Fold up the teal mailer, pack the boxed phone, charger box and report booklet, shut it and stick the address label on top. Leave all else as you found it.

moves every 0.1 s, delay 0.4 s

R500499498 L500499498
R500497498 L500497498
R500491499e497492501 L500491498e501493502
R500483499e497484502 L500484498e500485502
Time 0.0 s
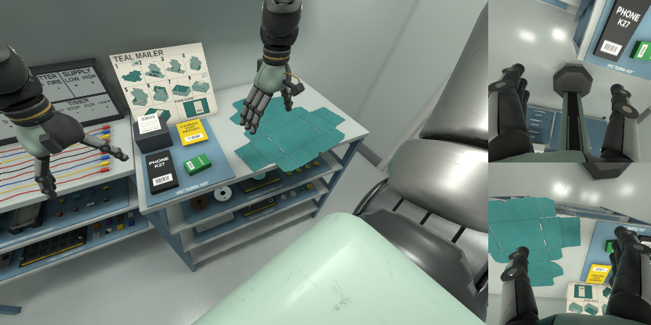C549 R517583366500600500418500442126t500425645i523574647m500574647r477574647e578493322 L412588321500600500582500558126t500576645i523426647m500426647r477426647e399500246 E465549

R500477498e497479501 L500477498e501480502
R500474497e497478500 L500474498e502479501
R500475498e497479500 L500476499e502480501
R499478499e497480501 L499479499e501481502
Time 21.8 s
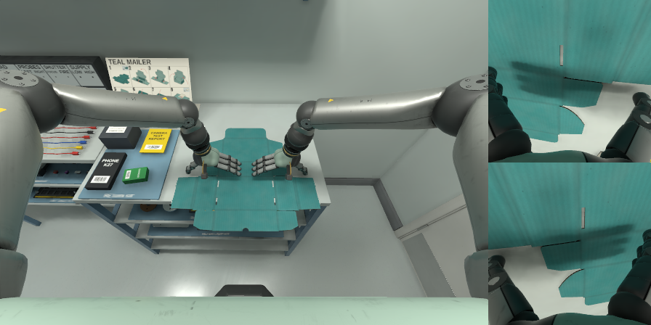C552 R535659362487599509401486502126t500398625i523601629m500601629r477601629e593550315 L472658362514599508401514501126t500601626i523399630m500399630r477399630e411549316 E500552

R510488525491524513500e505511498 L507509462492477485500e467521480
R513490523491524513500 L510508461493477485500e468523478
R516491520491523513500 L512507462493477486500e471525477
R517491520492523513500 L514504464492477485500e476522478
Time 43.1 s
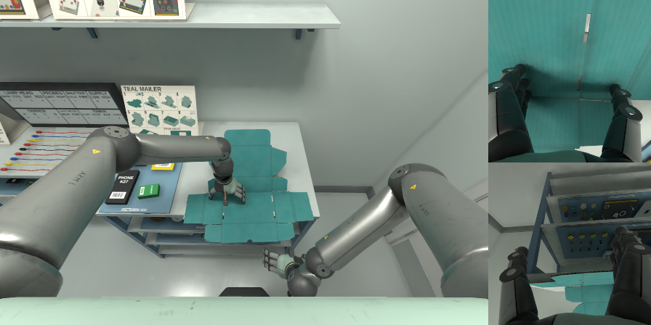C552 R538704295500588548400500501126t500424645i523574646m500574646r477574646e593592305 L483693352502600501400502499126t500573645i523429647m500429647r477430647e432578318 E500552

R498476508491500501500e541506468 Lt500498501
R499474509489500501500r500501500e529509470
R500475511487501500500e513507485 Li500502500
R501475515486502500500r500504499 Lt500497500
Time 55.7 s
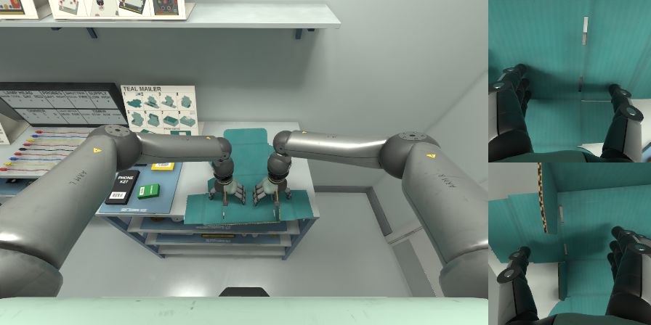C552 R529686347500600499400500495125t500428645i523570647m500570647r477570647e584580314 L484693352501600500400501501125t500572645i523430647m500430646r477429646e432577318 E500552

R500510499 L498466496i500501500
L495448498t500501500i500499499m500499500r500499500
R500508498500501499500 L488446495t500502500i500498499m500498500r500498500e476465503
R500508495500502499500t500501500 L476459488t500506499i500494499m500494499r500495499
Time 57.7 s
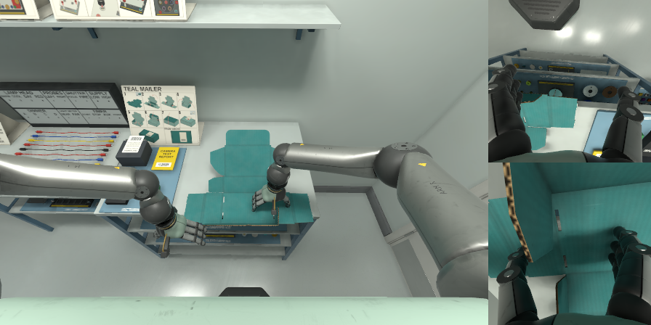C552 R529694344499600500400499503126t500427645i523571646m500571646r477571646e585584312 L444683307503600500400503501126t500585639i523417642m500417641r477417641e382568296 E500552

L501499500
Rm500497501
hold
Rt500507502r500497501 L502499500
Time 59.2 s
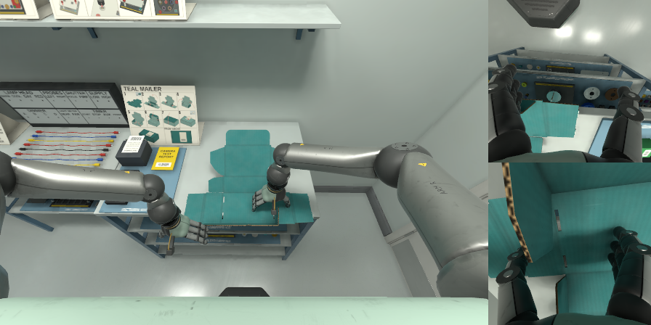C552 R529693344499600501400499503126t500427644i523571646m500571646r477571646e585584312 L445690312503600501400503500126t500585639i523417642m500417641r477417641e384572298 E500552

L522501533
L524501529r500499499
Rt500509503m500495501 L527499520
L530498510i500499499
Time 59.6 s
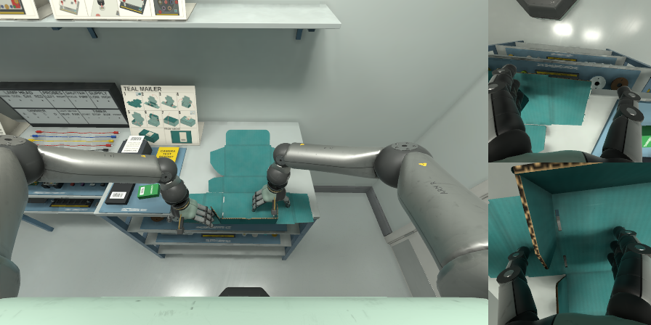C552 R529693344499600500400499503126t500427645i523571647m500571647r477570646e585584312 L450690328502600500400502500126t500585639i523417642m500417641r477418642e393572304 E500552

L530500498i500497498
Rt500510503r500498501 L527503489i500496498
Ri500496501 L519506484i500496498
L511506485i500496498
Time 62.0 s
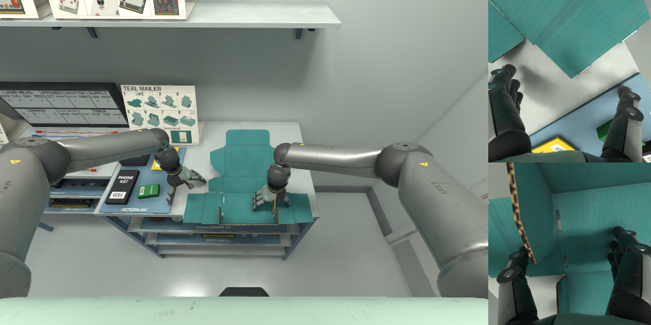C552 R529693344499600501400499503124t500428645i523570647m500570647r477570647e585584312 L438690362508600500430506429126t500585639i523417641m500417641r477417641e400576307 E500552

Rm500498500 L506497461e473497487
L510497464500503499500e481499490
Ri500496501 L517498470500509500500i500504502e495499498
L520494481500512502500i500504502
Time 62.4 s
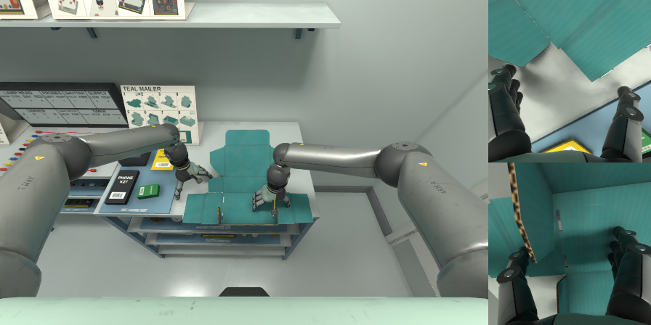C552 R528693343500600500400499503124t500428645i523570647m500570647r477571647e584584312 L445690363508600500430505429126t500585639i523417641m500417641r477417641e407578311 E500552

Rm500499501 L515494491500508502500
hold
hold
Rt500509502 L500500499i500499500
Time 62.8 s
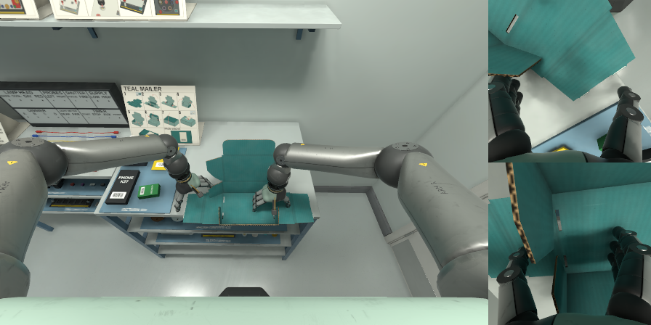C552 R529693344500600500400500503124t500428645i523570646m500570646r477570647e585584312 L450689350509600501425507435126t500585639i523417641m500417641r477417641e399576307 E500552

Ri500496502
Li500499500
Rm500499501 L505497499500505501500
L513491499501512502500
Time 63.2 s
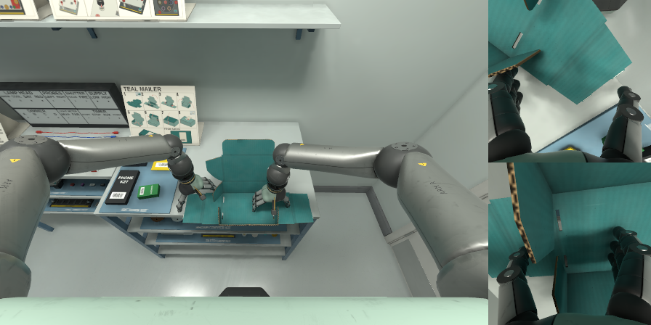C552 R529693344500600500400500503124t500428645i523570646m500570647r477571647e584584312 L452688349507600500422506438126t500585639i523419642m500417641r477417641e400575308 E500552

L518491497501517502500i500499499
L518497495501519502500
Rt500508503r500498500 L515503494501519503500i500497498
L514505494500519503500i500496498
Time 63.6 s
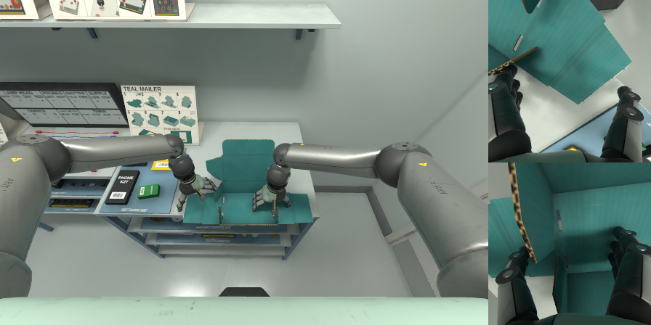C552 R529693344500600500400500503124t500429645i523570647m500570647r477571647e585584312 L454687349506600500419505442126t500585639i523419642m500417641r477417641e400575308 E500552

L514504498500518502500
Rm500499500 L515501505500518500500i500499500
L517502511500518500500i500501500r500497499e523498509
R500509495 L516505516501515500500r500496499e527499510
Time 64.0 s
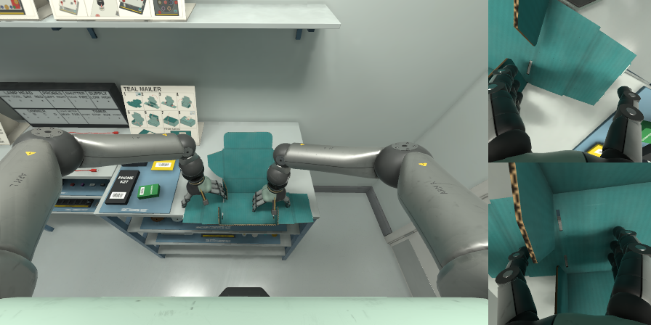C552 R529693344499600500400499503124t500429645i523570647m500570647r477570646e584584312 L460686347503600500406503467126t500585639i523418642m500418641r477418641e406574312 E500552

Rr500500501 L515509516501511500500
Rt500507503i500497501 L511511513r500497499
Rr500500501 L507510508500501500500r500499499
hold
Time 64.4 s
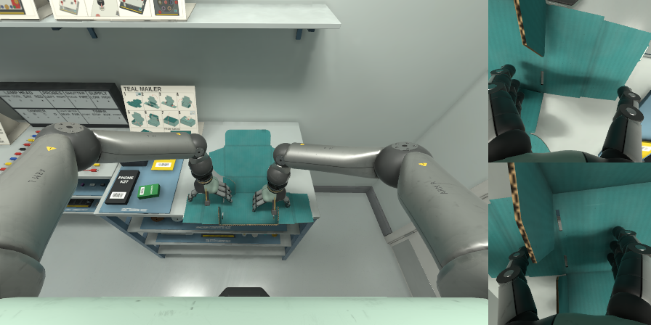C552 R529693344499600500400499503124t500428645i523570647m500570647r477569646e585584312 L467688350502600500400502493126t500585639i523417641m500418641r477418642e414573315 E500552

Rt500507502 L493497497r500501500
Rr500501500 L479488488
Rt500506502 L467484486
L460487489r500502500
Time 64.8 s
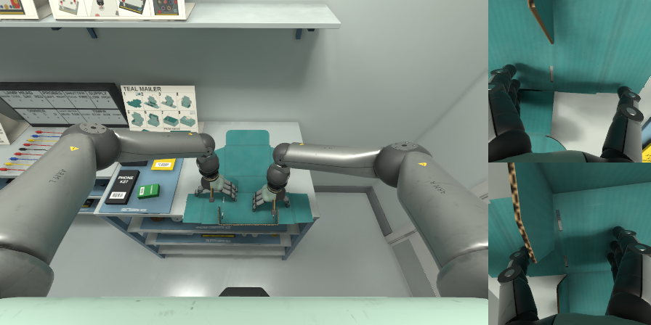C552 R529693344500600501400500503124t500429646i523570647m500570647r477570647e584584312 L471691355502600500400502500126t500585639i523417641m500418641r477415641e422575317 E500552

L469492491501506498500t500504497i500496497m500495497r500497498
Rt500505501r500501499 L489494491503517494500t500508495i500492495m500492495r500493495
L504495490504524491500t500511492i500489493m500489493r500489493e479491491
Rt500505501 L508495490504526489500t500512490i500487492m500487492r500487492e481492491
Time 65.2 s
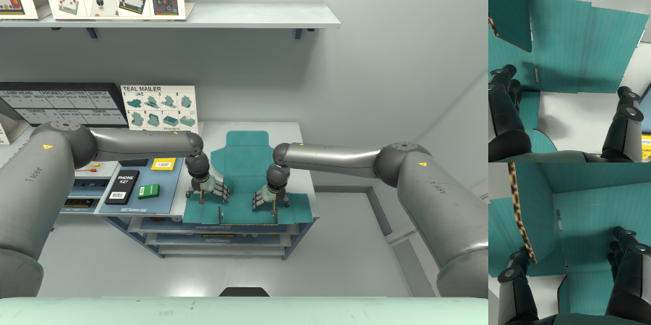C552 R529693344500600501400500503124t500429646i523570647m500570647r477570647e584584312 L461687351502600501400502500126t500585639i523417641m500418641r477416641e413572315 E500552

L508494489505526489500t500512489i500486491m500487491r500487491e481494490
Rt500505502r500502500 L507496488505526490500i500487491e483496490
L507495489505526490500i500490492e487497492
Rm500500499 L507495490505526489500i500494495r500497498e489497493
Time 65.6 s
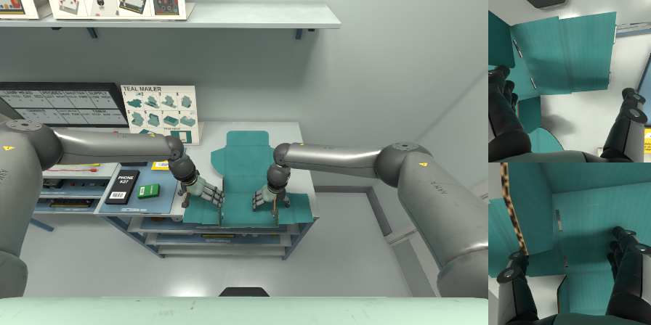C552 R529693344499600500400499503124t500428645i523570647m500570647r477570647e585584312 L457684347513599504404511527126t500592635i523409636m500409636r477409636e400568310 E500552

Rt500505502m500501500 L507497492506526489500
Ri500498501 L505501493508526491500i500498498
Rr500499500 L503504495509525491500i500503503
Ri500498500 L501508497510525491500i500505504e494511493
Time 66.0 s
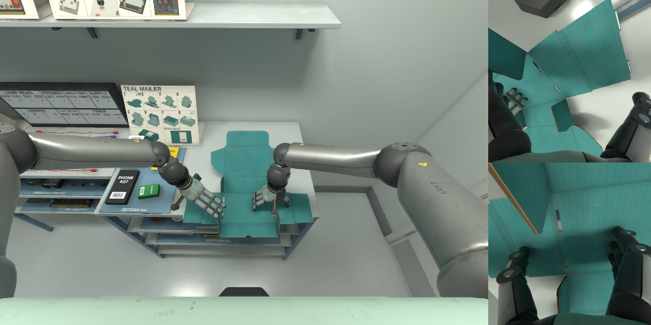C552 R529693344499600500400499503124t500428645i523570647m500570647r477572646e585584312 L460682343529596503425521562126t500601626i523395627m500400630r477400630e392566306 E500552

L500510499510525491500e496514493
Rt500504501i500499500 L499511501510525491500e502511499
Ri500499501 L499512505511524491500e506511502
Rm500499500r500499500 L500513507511524491500e509516503
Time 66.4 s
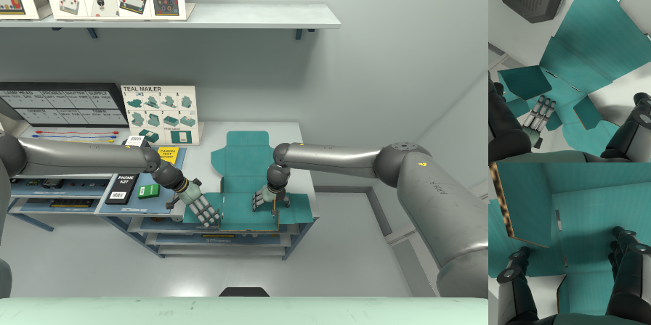C552 R529693344499600500400499503125t500428645i523570647m500571647r477571647e584584312 L462683340543590500457520588126t500602625i523394626m500400630r477397628e389566303 E500552

Rt500504502 L504512511509522490500e516518507
L511511516505518490500
L515509516502513491500
L514506513500508493500
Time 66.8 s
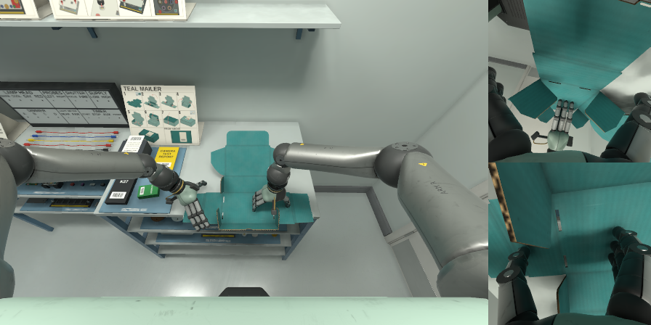C552 R529693344500600500400500503125t500428645i523570646m500571647r477571646e585584312 L462688341554584496495508600126t500602625i523399629m500400630r477397628e389571302 E500552

L509502507500503496500
Ri500500501 L504500502
hold
Rr500499501 L500499500500500500500
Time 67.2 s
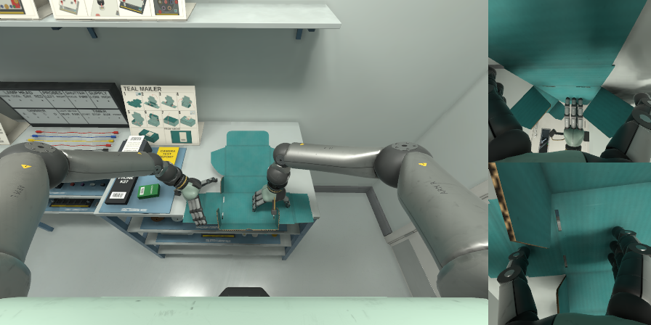C552 R529693343499600500400499503125t500427645i523570647m500570647r477571646e585584312 L467692347563576486521500598126t500602625i523399629m500400630r477397628e398578306 E500552

Rt500504501m500501500
Ri500501500
L503501502498501500500
L509501507495503499500
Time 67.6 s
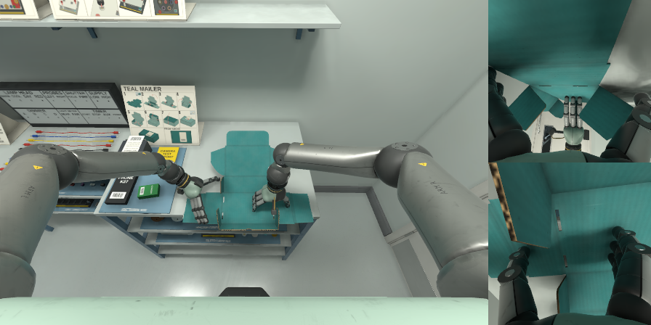C552 R529693344499600500400499503125t500428645i523570647m500570647r477571646e584584312 L468693349565574485522500597126t500602625i523399629m500400630r477397628e401580307 E500552

Ri500500499r500499500 L516501508495504499500
Rt500503501m500499500 L518500503497504499500
L514500495499503499500
Ri500501500 L507499487500501499500
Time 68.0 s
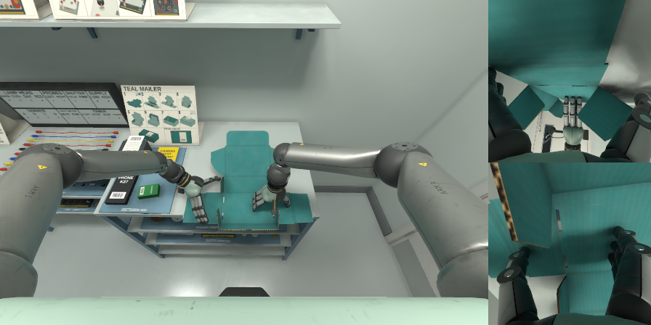C552 R529693344499600500400499503125t500428645i523570647m500571647r477571647e585584312 L469693350565574482524502597126t500602625i523399629m500400630r477397628e403581308 E500552

L503498483501500498500
L501498482502500498500
L502498482502498498500
L504499482502497498500
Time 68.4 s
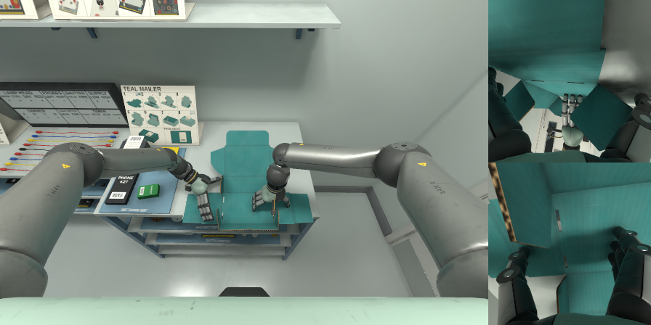C552 R528693343500600500400500503126t500428645i523570646m500571646r477571646e584584312 L475693350565572476529505596126t500602625i523399629m500400630r477397628e412583310 E500552

Rm500499501 L506500484501495498500
L509499489501493499500
L510498494501492500500
L511499497500491500500
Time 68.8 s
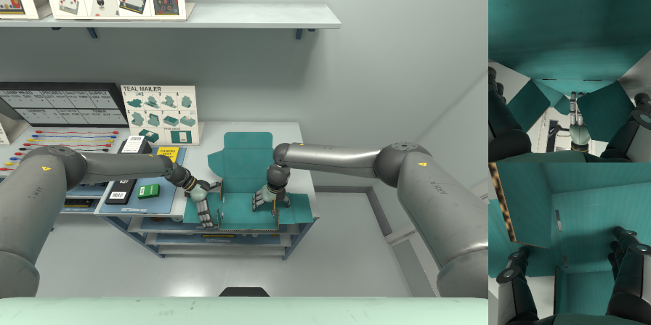C552 R529693343500600500400500503125t500428645i523570646m500571646r477571646e584584312 L476692342568570480526502596126t500603624i523399629m500400630r477397628e404582308 E500552

L510499500500493500500
L509498503500495500500
Rr500498501 L509498506500496500500
Rt500504502 L510499508500495500500r500503502
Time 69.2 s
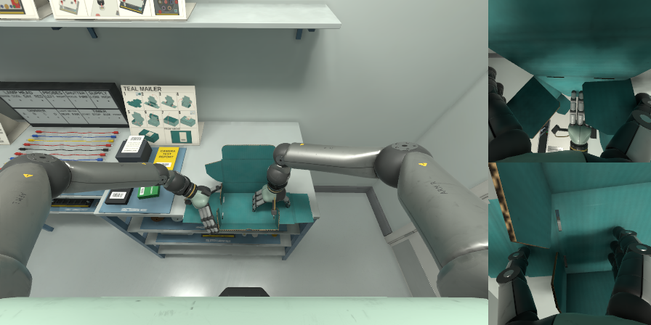C552 R529693344499600500400499503125t500428645i523570646m500571647r477571646e585584312 L479692339571570489515501599126t500603624i523399629m500400630r477397628e397583303 E500552

L510499507t500496504i500504503m500504503
Rt500505502i500501500r500499500 L509498505t500493507i500508505m500508505r500503503
L507498503t500490509i500511507m500511507
Rt500506502 L507497502t500488511i500512508m500512508
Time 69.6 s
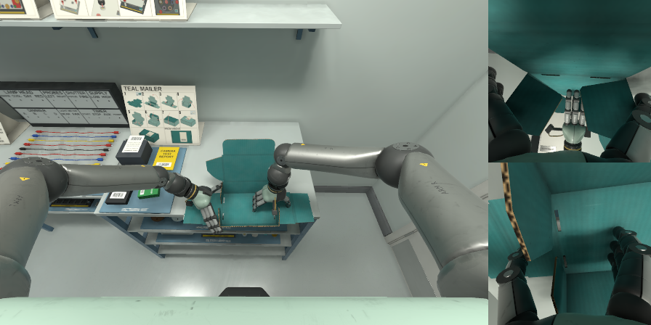C552 R529693344499600500400499502126t500427645i523570647m500570647r477570647e585584312 L480692341572569493509501600126t500603624i523399629m500400630r477394626e396584302 E500552

Rm500501500r500501500 L506497500t500486511i500511508m500511507
L506497500501498501500t500486510i500510506m500510506
Rt500506502 L506497500t500498500i500510506m500501500
L506497500
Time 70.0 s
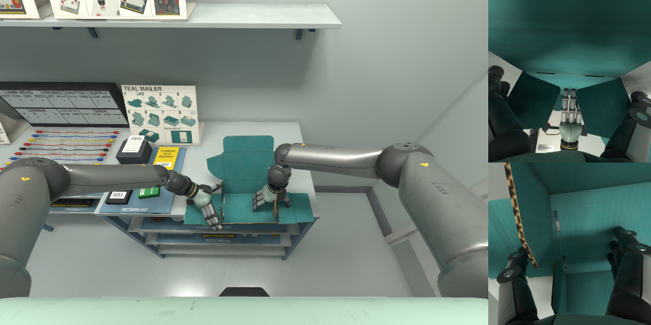C552 R529693343499600500400499502125t500426645i523571647m500569647r477569647e586584312 L480691342572569494507501600126t500598629i523407634m500408635r477394625e397585302 E500552

Rt500506502m500501500
Lt500500501i500499499m500502501r500503503
Rt500506502i500499500 L505497501t500494504i500501500m500504502r500505504
Lt500489507i500503501m500506503r500506505
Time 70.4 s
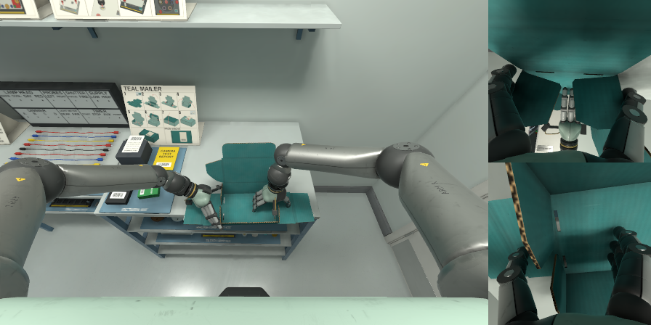C552 R529693344499600501400499502125t500427645i523571647m500570647r477570647e586584312 L480690342572569496506500600126t500590635i523418642m500411638r477395626e395584301 E500552

Rt500507502 Lt500487508i500506503m500507504
Lt500490506m500507504
Ri500499501 Lt500493504i500505502m500507504r500504503
Rm500501500 Li500506503m500509505r500505504
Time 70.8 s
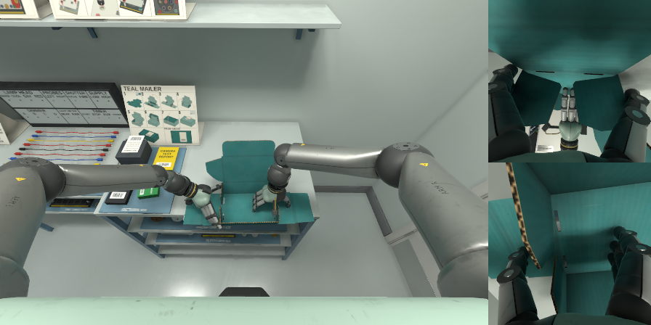C552 R529693343499600500400499502125t500427645i523571646m500570647r477570647e585584312 L480690342572569495506500600126t500592634i523419642m500412637r477396627e395584301 E500552

Lm500509505
Lt500496502m500509505
Ri500498500m500501499 Lt500495503i500506503m500509505r500504503
Lt500491505i500509504m500514507r500508505
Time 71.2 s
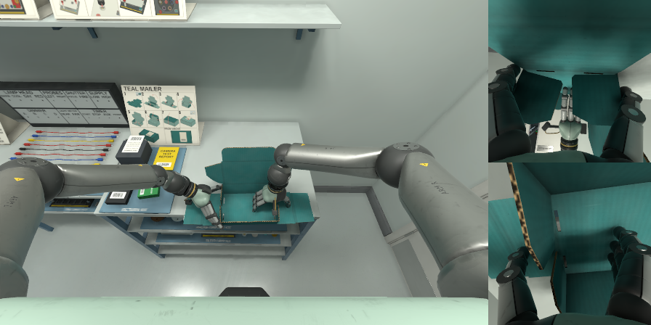C552 R529693344499600501400499502126t500427645i523571646m500570647r477570647e586584312 L480690342572569496506500600126t500584639i523422644m500413639r477398629e395584301 E500552

Lt500487507i500513504m500517508r500511506
Rt500508503m500502500 Lt500487507i500512503m500517508r500514508
Lt500488506r500511506
R500508496i500497501m500501500 Lm500516507
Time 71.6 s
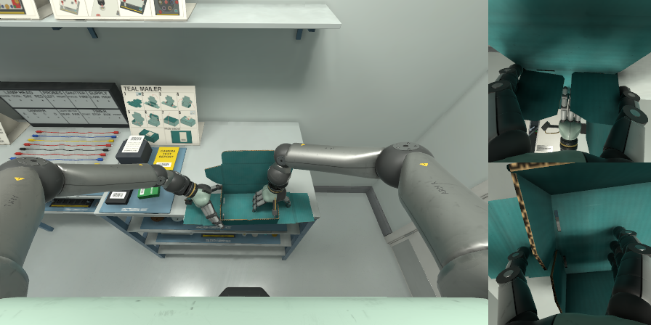C552 R529693344499600500400499502126t500427645i523571647m500570647r477570647e585584312 L480690342572569496506501600126t500583640i523425645m500416640r477402631e395584301 E500552

R500497496
R500480495
R501462496t500504500i500496500m500496500r500496500
R502452495t500503499i500493500m500492501r500493500
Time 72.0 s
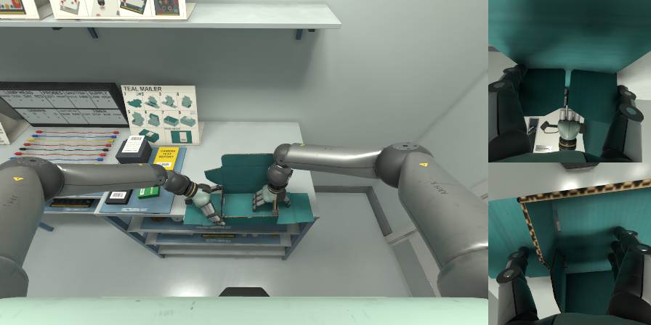C552 R529693344499600501400499502126t500427645i523571646m500572646r477571647e585584312 L480690342572569496505501600126t500581642i523430647m500419643r477413638e395583301 E500552

R510455491501500501500t500505498i500491500m500489500r500490500e522475499
R523466488503499503500t500507499i500490500m500489500r500489500
R539479485504498505500t500507499i500489500m500489500r500489500 Lt500490504m500513505r500504502
R551490483505498507500t500506499i500489500m500489500r500489500
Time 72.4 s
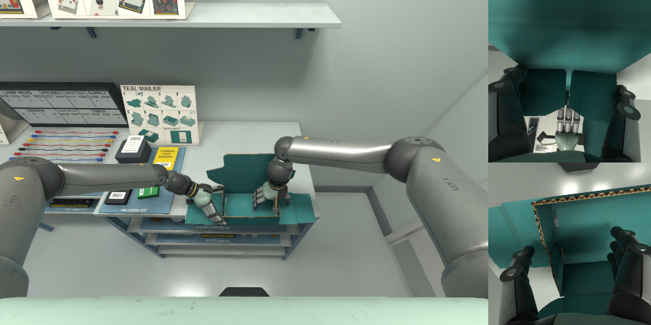C552 R529682341500600500400500503118t500434647i523567647m500570646r477568647e588580312 L481689342572569495505501600126t500579643i523431647m500420644r477415639e394583300 E500552

R557497482506498508500t500506499i500489500m500488500r500489500
R558498481507497509500t500506500i500489500m500488500r500489500
R555502481507497510500t500507500i500489500m500488500r500489500
R553509482506499512500t500508500i500490500m500489500r500489500e544490435 Lt500491504i500507502r500505503
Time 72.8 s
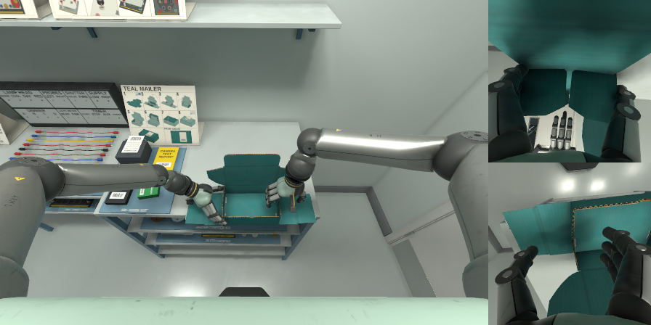C552 R541670337494600506400494501098t500441646i523555647m500556647r477556647e604572307 L481690342572569496505501600126t500579643i523431647m500420644r477415639e395583301 E500552

R550520481505500516500t500509500i500495500m500495500r500495500e533493438
R547531481505501519500t500510500i500496500m500496500r500496500e522498448
R540538483504502522500t500510500r500498500
R534541487503502523500t500502500i500497500m500497500r500497500
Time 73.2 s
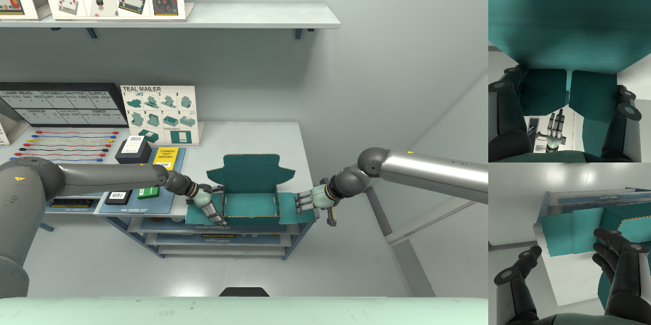C552 R565670329480597515402480496078t500447645i523542647m500543647r477543647e630569281 L481690342572569496505501600126t500579642i523431647m500420644r477416639e394584301 E500552

R522543492502501524500t500514498i500491499m500491499r500490499
R508543498501501525500t500501500i500499500m500499500r500499500
R498535499501500521500t500501500
R496524499500500515500t500499500i500504500m500504500 Lm500511504r500506503
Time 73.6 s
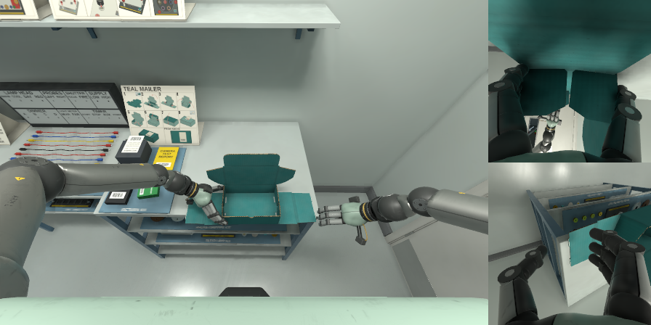C552 R584684322453586521412453496063t500457645i523538647m500538647r477538647e641567259 L481689342572569496505501600126t500580642i523432647m500421644r477416640e394584302 E500552

R496512500500500508500
R497504499
hold
hold
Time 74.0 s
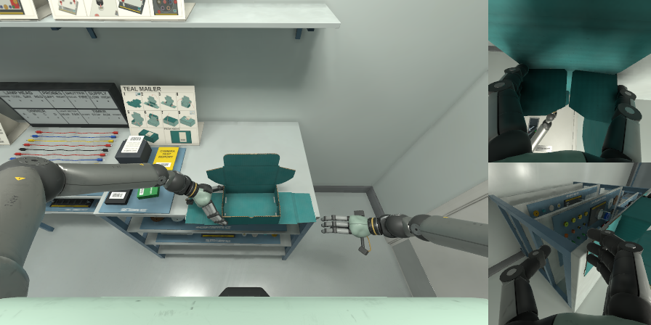C552 R587699321428566522432427495057t500460645i523535647m500535647r477535647e636581263 L480689342572569495505501600126t500580642i523431647m500421644r477416640e394583301 E500552

hold
hold
hold
R499499500
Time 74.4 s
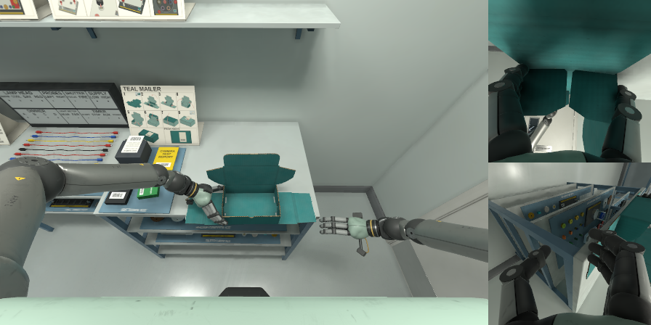C552 R586702321425563523435424495058t500461645i523537647m500537646r477536647e633586264 L481689342572569496505501600126t500580642i523431647m500421644r477417640e394584301 E500552

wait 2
R499501499500500501500
R498512501500501503500
R497523503500501505500 Li500508501m500510504
R492524502500501505500
R488519502500501503500
R483512501
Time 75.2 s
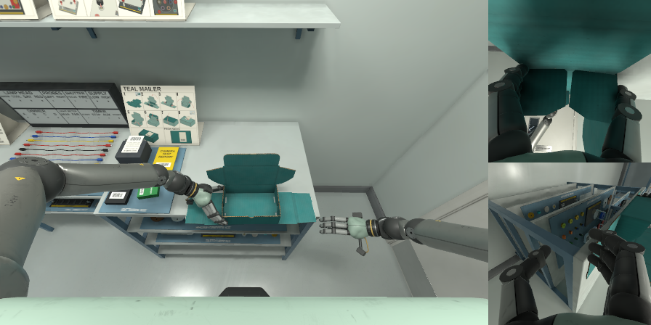C552 R586702322425562522435424495058t500461645i523537647m500537646r477536647e633587264 L481689342572569495505501600126t500580642i523432647m500421644r477417640e394584301 E500552

R481504501
R487489500
R495474500500499499500
R499466501499498498500
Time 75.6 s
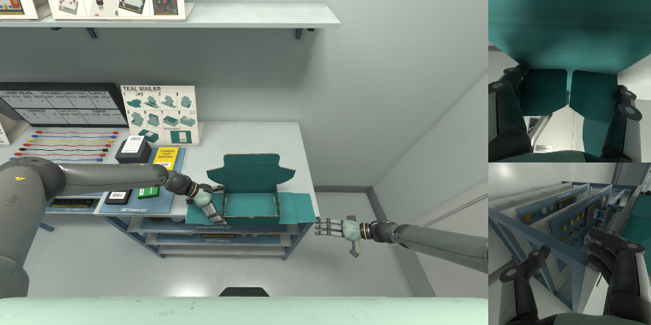C552 R583711323421557523441420496058t500461645i523537647m500537646r477536647e625598266 L481689342572569495505501600126t500580642i523431647m500421644r477417640e394584301 E500552

R497465500499499497500e518467500 Li500509503m500509504r500505503
R494466500500500496500r500501499
R491467501500500495500
R487468500500499495500r500502499
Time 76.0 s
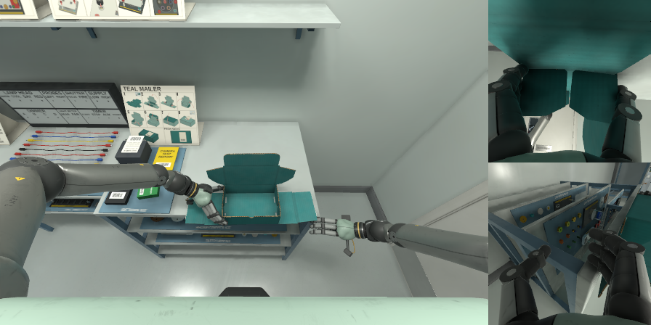C552 R578707323422557523440420496058t500461645i523537647m500537646r477536647e628595266 L481689342572569495505501600126t500580642i523431647m500421644r477417640e394584301 E500552

R484470501500499495500r500503500
R482472502499500496500 Li500508502m500508504r500508504
R481475504498499496500 Lt500492504i500506502m500506503r500506503
R483482510496499497500r500503500 Lt500498501i500502500m500501500r500501500
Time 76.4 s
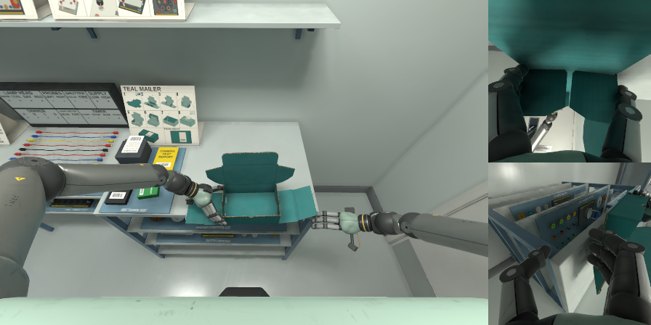C552 R576693324425562522435424496058t500461645i523537647m500537646r477535646e636581264 L480689342572569496505501600126t500581642i523432647m500421644r477415640e394584301 E500552

R487489518495499499500 Lt500501500i500499500m500499499r500498499
R491494524r500503501 Lt500501500r500497499
R495497525r500500501 Lt500501499i500498500m500499499r500498498
R498498515r500498500 Li500499500r500499499
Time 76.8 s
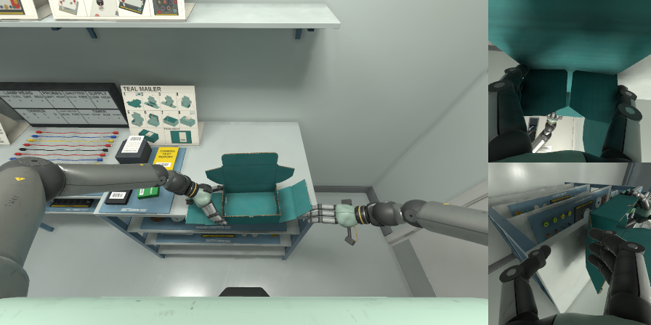C552 R569681325430568521430428497058t500461645i523537647m500537646r477536646e639574262 L480689342572569496505501600126t500581642i523432647m500421645r477417640e394584301 E500552

R499498505500500499500
Lm500499500
Lt500498501i500499500
Ri500501500
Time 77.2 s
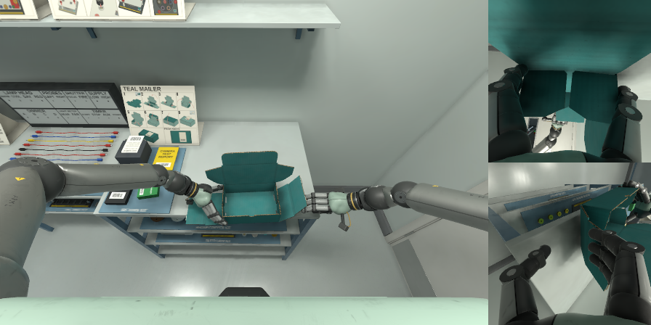C552 R565679334430569517430429499058t500461645i523536646m500537646r477539647e636575269 L480690342572569496504501600126t500584641i523431647m500420643r477414639e394584301 E500552

R498498500
R490490505498497495500i500502500 Li500499500m500505502
R481481511497493489500 Lt500493503i500503500m500508503r500502501
R475478513497493487500e487487531 Lt500489505i500506501m500510503r500504502
